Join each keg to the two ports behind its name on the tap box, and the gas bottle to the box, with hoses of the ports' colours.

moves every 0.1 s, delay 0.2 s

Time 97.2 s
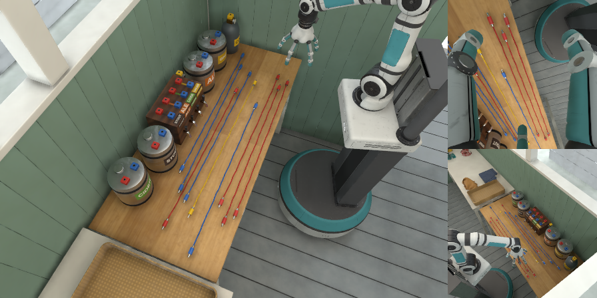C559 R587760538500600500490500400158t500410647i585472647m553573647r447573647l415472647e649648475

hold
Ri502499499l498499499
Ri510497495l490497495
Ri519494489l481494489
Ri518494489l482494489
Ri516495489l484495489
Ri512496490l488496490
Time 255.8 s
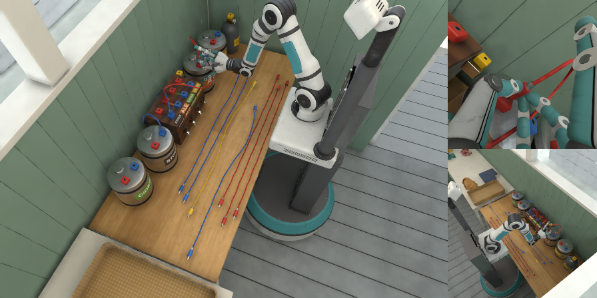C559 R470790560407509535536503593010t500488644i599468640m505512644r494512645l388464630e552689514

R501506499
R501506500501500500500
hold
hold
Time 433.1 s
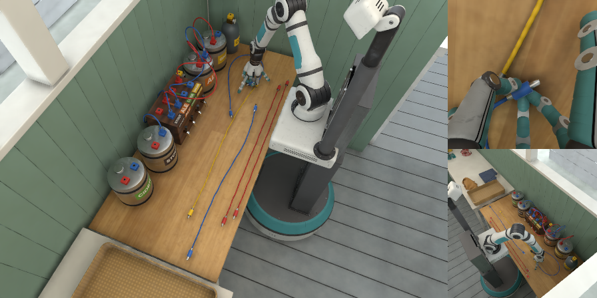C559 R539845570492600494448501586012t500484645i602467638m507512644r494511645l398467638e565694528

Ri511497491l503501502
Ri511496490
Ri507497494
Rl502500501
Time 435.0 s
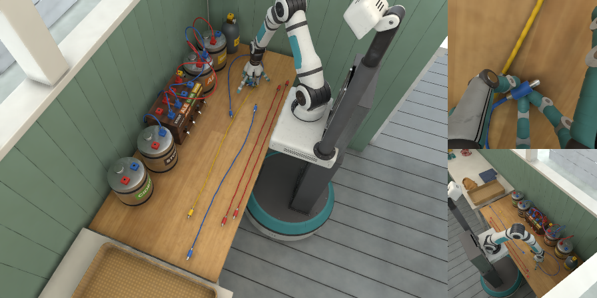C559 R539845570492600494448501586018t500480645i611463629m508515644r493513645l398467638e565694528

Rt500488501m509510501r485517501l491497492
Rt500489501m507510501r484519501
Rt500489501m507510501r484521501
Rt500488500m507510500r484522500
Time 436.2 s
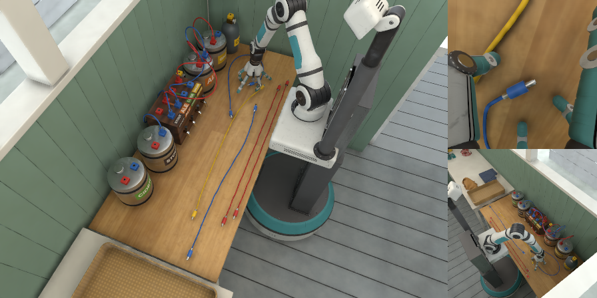C559 R539845569492600495448500586115t500440647i613463629m535548647r455562643l388464630e565693528

Rr505493503
Rr507491503
Rr509489503
Rr510487503
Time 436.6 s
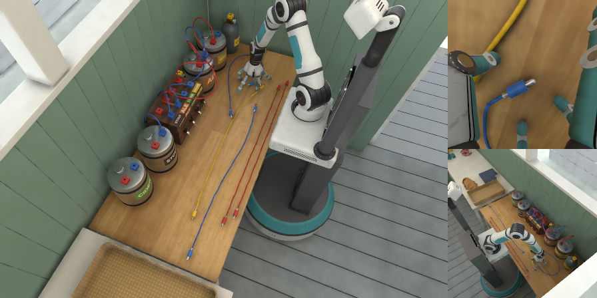C559 R539845570492600496448499586114t500440647i613463629m535548647r455561645l388464630e565693528

Rr511486502
Rr512485502
Rr512485501
Rr511486500
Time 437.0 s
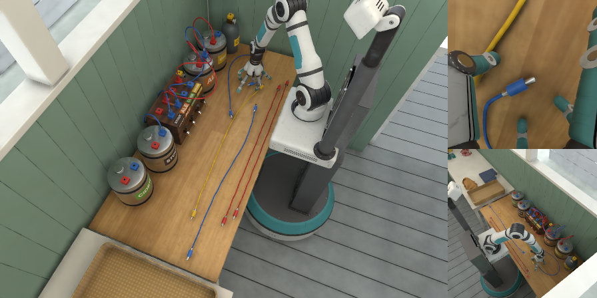C559 R539844570492600497448499586110t500440647i613463629m535548647r459556647l388464630e566693528

Rr509487500
hold
Rr505492500
Rr504494500
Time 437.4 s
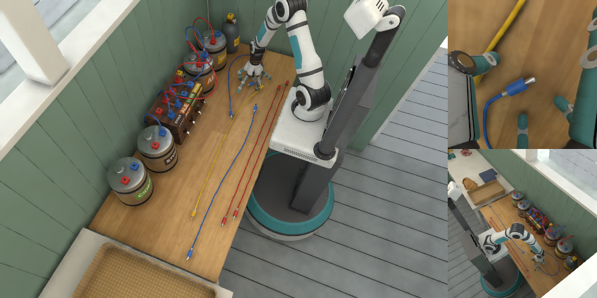C559 R539844570492600497448499586103t500440647i613463629m535548647r467547647l388464630e566693528

Rr502496500
R504503496498506500500r501498500
R509502494498515500500r500499500
R510502494498514500500r497499501
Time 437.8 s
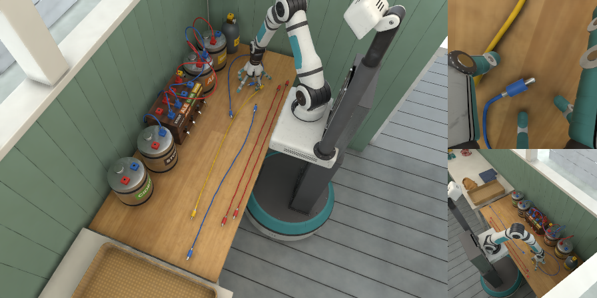C559 R539845570492600496448499585100t500440647i613463629m535548647r469543646l388464630e566693528

R506502497498507500500r495500501
Rr493501501
Rr492502501
Rr491503501
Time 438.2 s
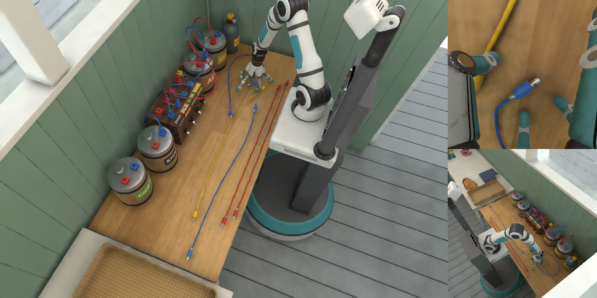C559 R541845569491600497462499592099t500440647i613463629m535548647r472544646l388464630e567692527

Rr496498501
Rt500504500m498497500r501495501
Rt500505500m497496500
Rt500505500
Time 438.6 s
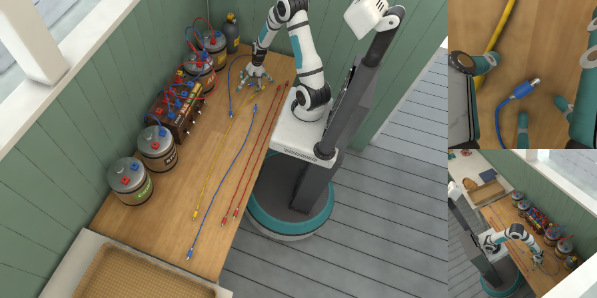C559 R541845569491600497462499592100t500440647i613463629m535548647r469544646l388464630e567692527

Rt500505500m497496500r502496501
Rt500505500m497496500r502496500
R501502497t500505500m497496500
Rt500505500m497496500r502496500
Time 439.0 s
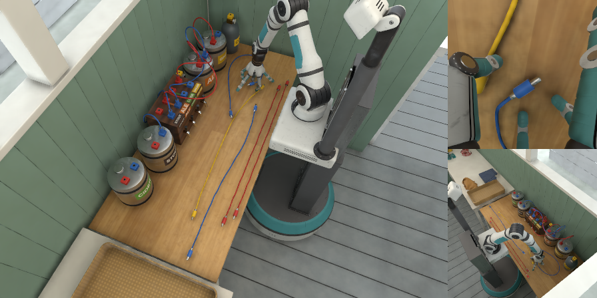C559 R542845569491600497462499592092t500445647i613463629m533545647r470542646l388464630e567692527

Rt500505500m497496500
Rt500505500m497496500r502496501
Rt500505500m497496500
Rt500506500m497496500
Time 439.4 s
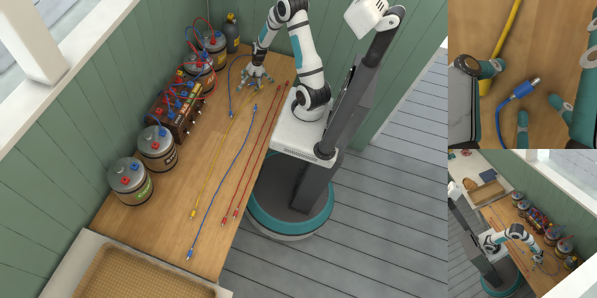C559 R541845569491600497462500593082t500452647i613463629m529540647r471541646l388464630e567692527

Rt500506500m497496500r502496500
Rt500506500m497496500r503495500
Rt500506500m497496500
Rt500506500m497496500
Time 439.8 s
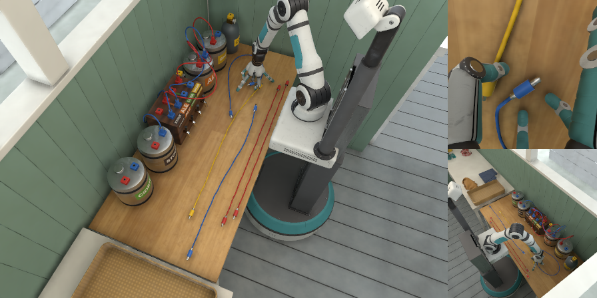C559 R541844569491600497462499593075t500458647i613463629m526536647r471541647l388464630e567692527

Rt500506500m497496500r502496500
Rt500506500m497496500r502496500
Rt500506500m497496500r502496500
Rt500506500m497496500
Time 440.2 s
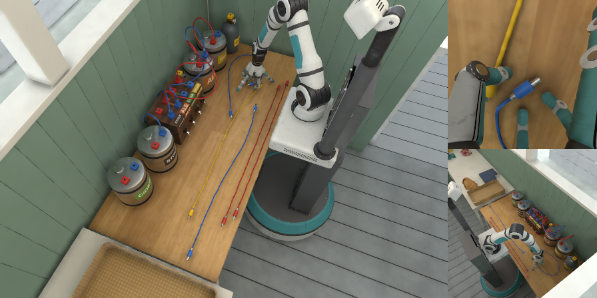C559 R541845569491600497462500593063t500466647i613463629m522531647r473538646l388464630e567692527

Rt500506500m497496500r502496501
Rt500506500m497496500
Rt500506500m497496500r502496501
R501502498t500506500m497496500r503496500
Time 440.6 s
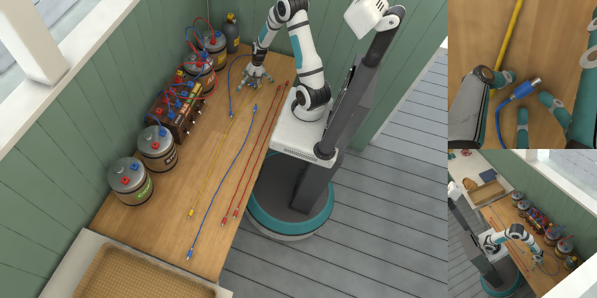C559 R541845569491600497462500593053t500473647i613463629m519526647r474536646l388464630e567692527

Rt500506500m497496500r503495500
Rt500506500m497496500
Rt500506500m497495500r503496500
Rt500506500m497495500r503496500
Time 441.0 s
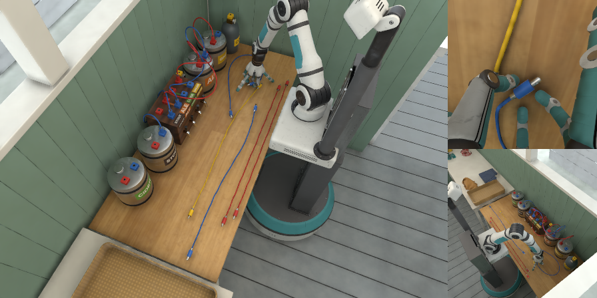C559 R541845569491600497462500593042t500481647i613463629m516522647r476533647l388464630e567692527

Rt500506499m496495499r503496500
Rt500506499m496495499r502496500
Rt500501499m499499499r502496500
Rr502496500
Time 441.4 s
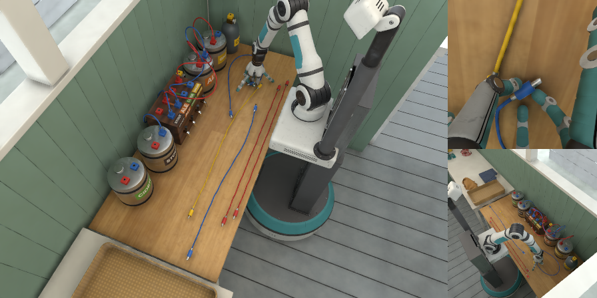C559 R542845569491600497462500593033t500486647i613463629m513518647r478531646l388464630e567692527

Rr502496500
Rr502497501
Rm500499500r502497501
Rr502497501
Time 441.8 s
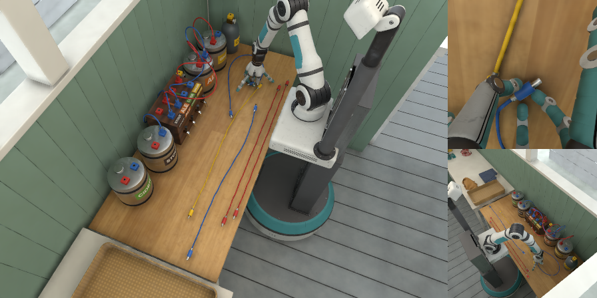C559 R541845569491600496462500592029t500486647i613463629m513518647r481526646l388464630e567692528

Rr503496500
Rr503496500
Rr503496500
Rr503496500
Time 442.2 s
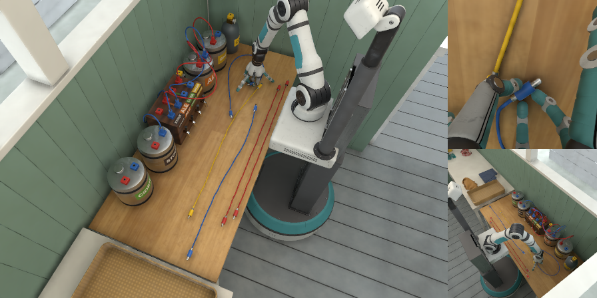C559 R542845569491600496462500592026t500486647i613463629m513518647r484523646l388464630e567692528

Rr503496500
Rr503496500
Rr502496500
Rr502496500
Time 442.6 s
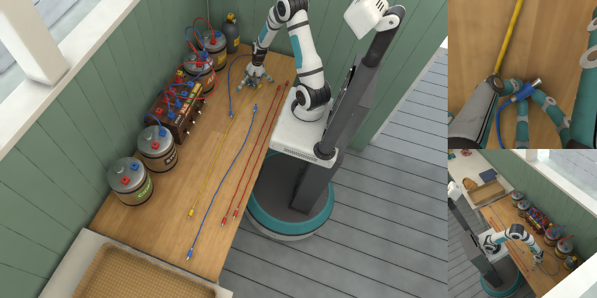C559 R541845569491600496462500592023t500487647i613463629m513518647r487518646l388464630e567692528

Rt500510494i499501501m494491495r505493496l500500499
Rt500524483i496502504m486481486r512484488l502501502
Rt500534471i494502505m481473477r518475478l505502504
Rt500534470i494502505m481474477r517475478l506502505
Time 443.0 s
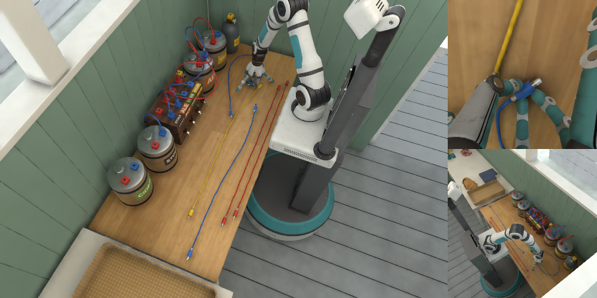C559 R542845569491600496462500592019t500487646i612464630m512516646r488517646l389464631e567692528

Rt500533472i494502505m483474479l507502505
Ri494502505r511475482l506502505
Ri494502505m488473480r509475483l506502504
Ri499500500l506502504
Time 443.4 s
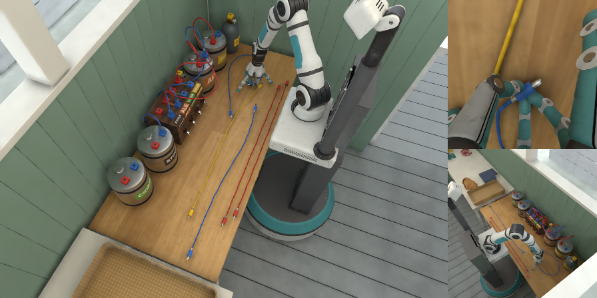C559 R542845569491600496462501593014t500489645i605466636m507516644r494516643l396466637e567693528

Ri507497493
Ri507497494l502501501
Rl501500500
Ri508498493l499500500
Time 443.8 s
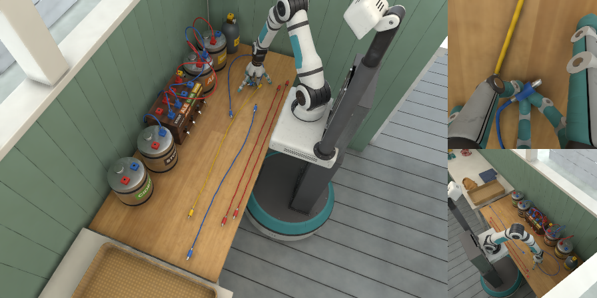C559 R542845569491600496462501593014t500489645i603466638m507516644r493516643l400468640e567693528

Ri507498493
Ri507498493m488473481
hold
hold
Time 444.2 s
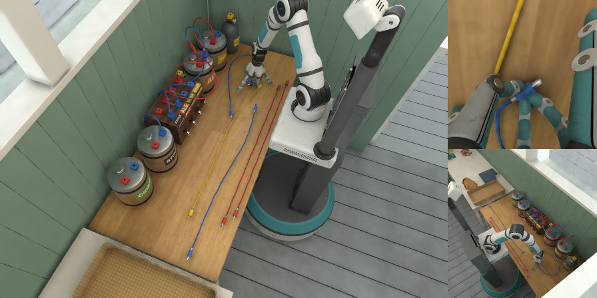C559 R542845569491600496462501593014t500489645i609465633m507516645r493516643l399467639e567693528

hold
R501490499
R501477499
R500460500502500497500i507498493
R500447500505498493500
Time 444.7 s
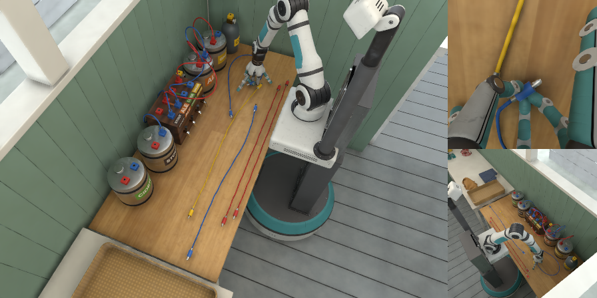C559 R542843568491600495462501593014t500489645i609464632m507516645r493516643l399468639e567692527

R502439501509488495500i507498493
R506437502512477499500i506498494
R507442504513469501500
R505448505514464501500i503499497
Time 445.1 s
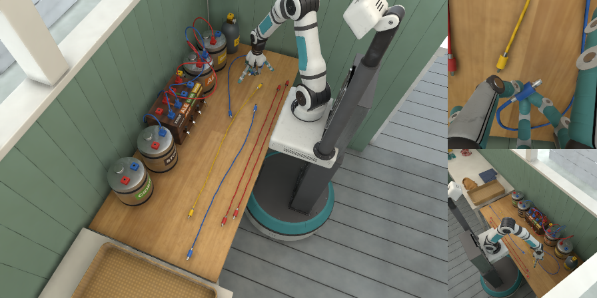C559 R543817569496600507447492584014t500489645i614463628m507516645r493516643l399468640e575676507

R501453508515462499500
R499454510515463498500
R496456510516464496500
R494457511517464495500
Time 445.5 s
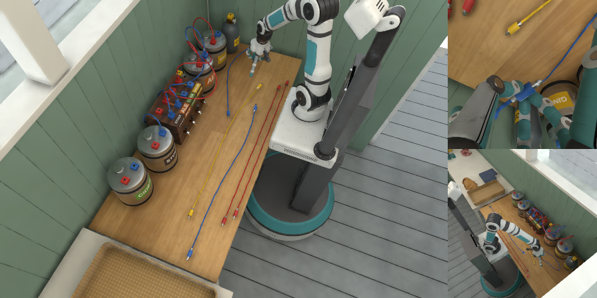C559 R543798572490597522415480548014t500489645i617462625m507516645r493516643l399468640e582670492

R490458512518464493500
R488458514519465492500
R484457517522467492500
R480455520524470493500
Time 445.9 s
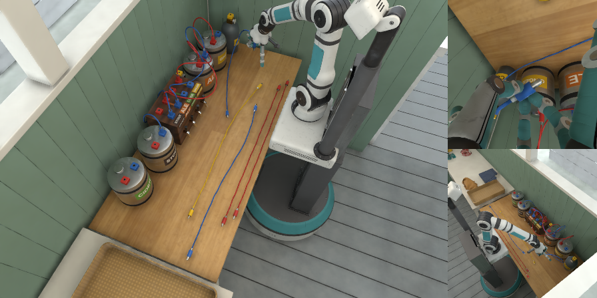C559 R539778579480589541402485487014t500489645i617462625m507516645r493516643l399468640e590667477

R471452525526475496500
R462451529527481501500
R453456534526487507500
R448466536524492512500
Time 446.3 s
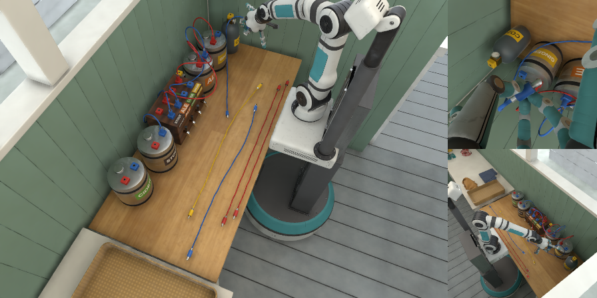C559 R529760588469575559412502452014t500489645i617462625m507516645r493516643l399468640e592667472

R449488537522494514500
R453511535519495513500
R463535530511494510500
R475551525503493506500
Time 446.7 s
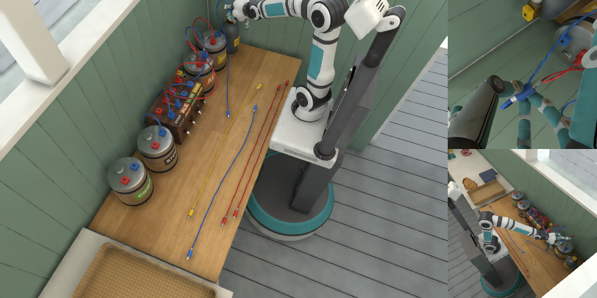C559 R505750606450543576419508442014t500489645i617462625m507516645r493516643l399468640e583669486

R484552520499495504500
R489545516499497503500
R492535512
R494525509
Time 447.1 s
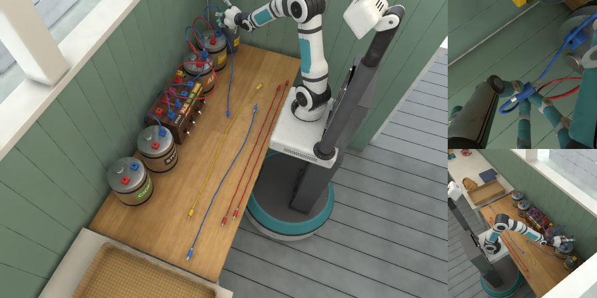C559 R497767614443538573423505437014t500489645i617462625m507516645r493516643l399468640e574674502

R497513504
R500505501
hold
hold
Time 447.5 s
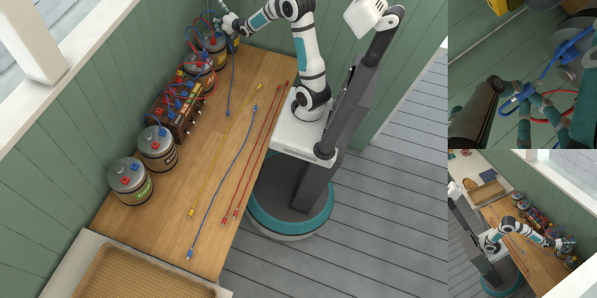C559 R494776618442537572423504436014t500489645i617462625m507516645r493516643l399468640e568680511

R501505500503499502500
R501512500506498505500
R501518501508498508500
R501519502509498510500
R501519501509498510500
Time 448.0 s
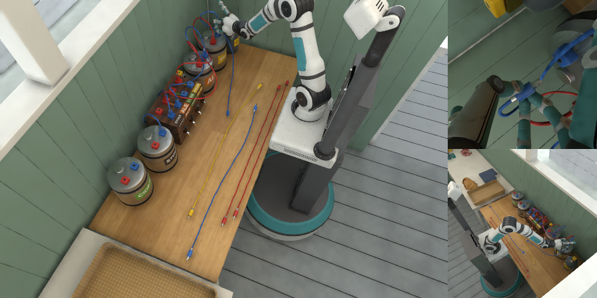C559 R494779618440533573424504435014t500489645i617462625m507516645r493516643l399468640e567682514

R501517501508498508500
R501514500505498505500
R501511500
R501507499
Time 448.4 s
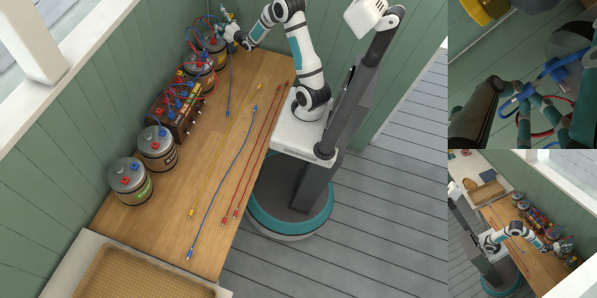C559 R494787619434514574426503433014t500489645i617462625m507516645r493516643l399468640e562693526

R501504499
R501503499
R501503499
hold
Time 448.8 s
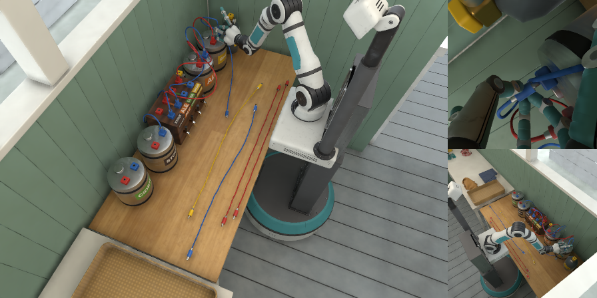C559 R494790619434513574426502433014t500489645i617462625m507516645r493516643l399468640e561695527

hold
hold
R501504499
R501505499499500501500
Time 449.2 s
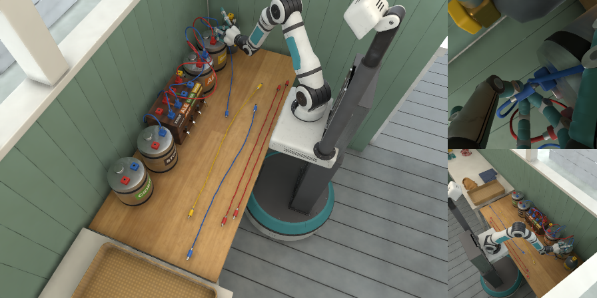C559 R494791619434512574426503433014t500489645i617462625m507516645r493516644l399468640e561695528

R501506499499500502500
R501506499
R501506499499500500500
hold
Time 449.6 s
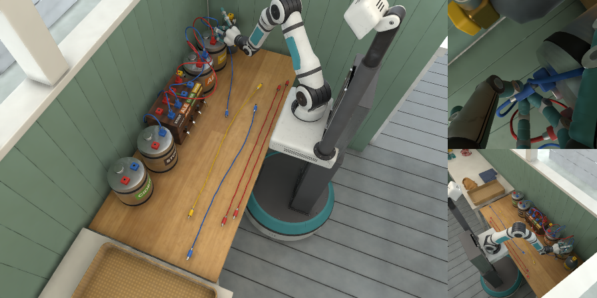C559 R494791619433511574426501433014t500489645i617462625m506516644r492515644l399468640e561696529

hold
hold
Rt500519485i499500501m497489492r503492493
Rt500492496m506508499r494508499
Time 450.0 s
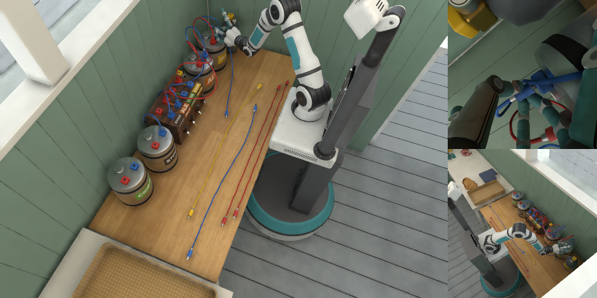C559 R494792619433511574426500433014t500489645i617462625m506516644r492515644l399468640e561696529

Rt500487497
Rt500487497m506507499r494507499
Rt500486501m507507499r493509499
Rt500496503m507507499r497504500
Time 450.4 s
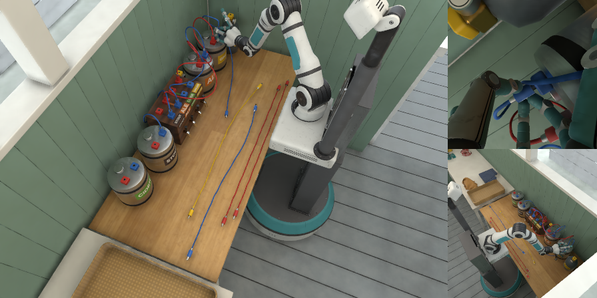C559 R495792619433511574426500433022t500484641i616462626m507518642r489519642l399468640e561697529

Rt500501504m508510501r499502501
Rm509513503r501499501
Rt500503501m510517506
Rm507519506
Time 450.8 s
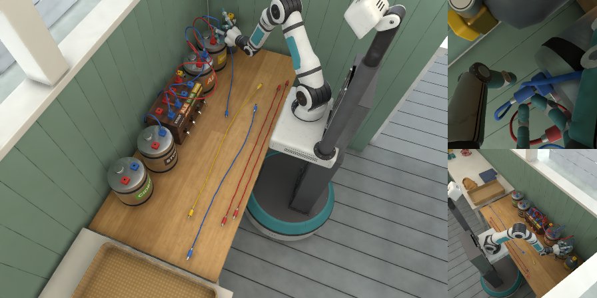C559 R495792620433512573426501432037t500475645i616462626m512521640r484526642l399468640e561696529

Rm504519505
Rm502519504
Rm501518504
R493498495m500517504
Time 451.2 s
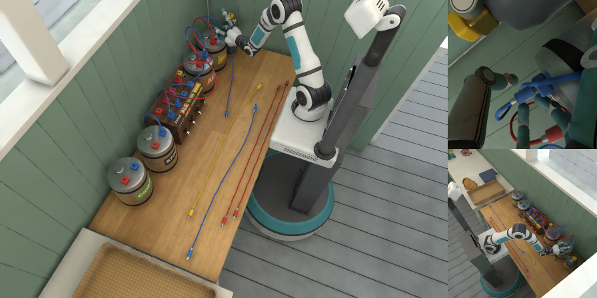C559 R496792620433512573426501432038t500477645i616462626m514526644r485525642l399468640e561697529

R491494494499501500500m500515503
R490493495495503496500m499512502
R492493498491505490500m496507499
R493493498487508485500m493502497
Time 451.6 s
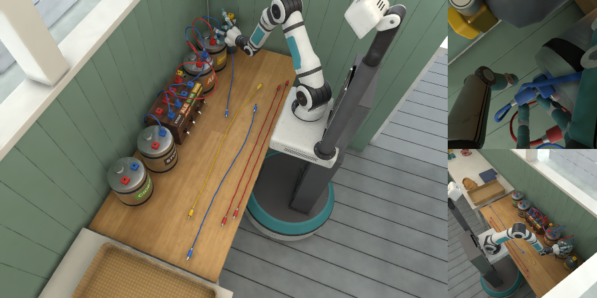C559 R495792619434516573426502432042t500477645i616462626m516530647r485525642l399468640e562694527

R493493498483510483500m491498495
R493493498479509483500m492496494
R496496499476507483500m498494497r500499501
R499495501476504483500t500498501m505494502r500498502
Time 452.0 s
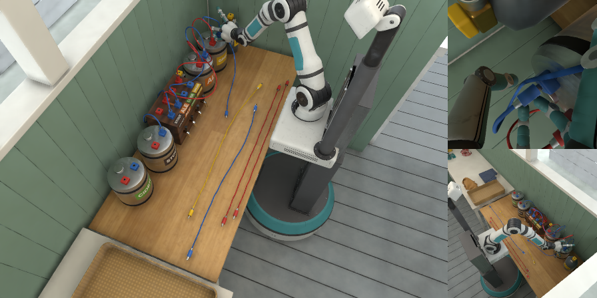C559 R492791619448547572421506439038t500477645i616462626m508528642r485525642l399468640e562686517

R499495501476502484500m509491504
R500496502476501484500m508495504r500498502
R500497502475502484500m504499503r500498502
R500498502475503484500t500499501m500503502
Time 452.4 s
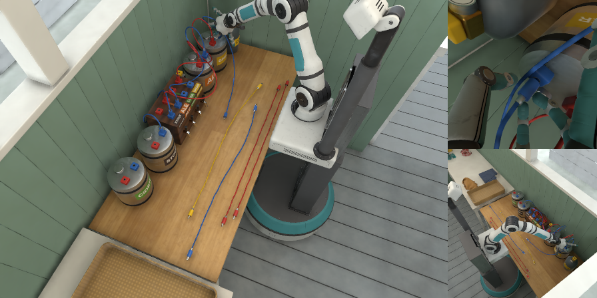C559 R492791619465579551420504440036t500475646i616462626m515519645r484523644l399468640e562686516

R499498502475504485500
R500499502477503486500r500499501
R500499502480502487500
R500499501486501491500
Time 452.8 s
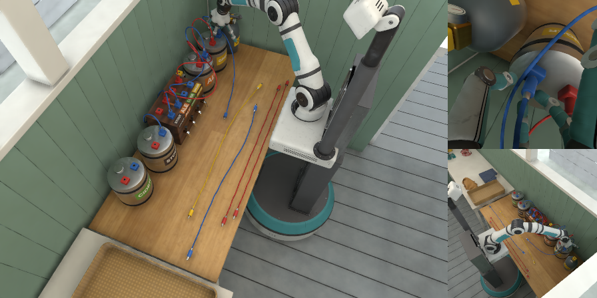C559 R492791619486597521418500443037t500474647i616462626m515521646r484522646l399468640e555697526

R501499499
R502498498499500499500
hold
hold
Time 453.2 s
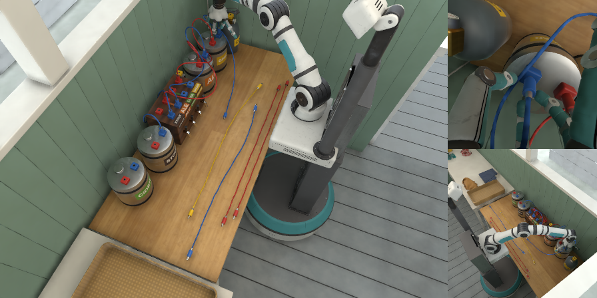C559 R492791619494599508417500444037t500474647i616462626m515522647r484522647l399468640e552705532

R501500497
R502499495
R503498493
R503499493
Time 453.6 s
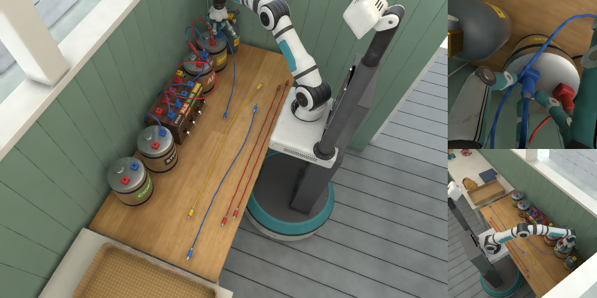C559 R493791619495600508417500444037t500474647i616462626m515522647r484522647l399468640e552705531

R502499496
hold
hold
hold
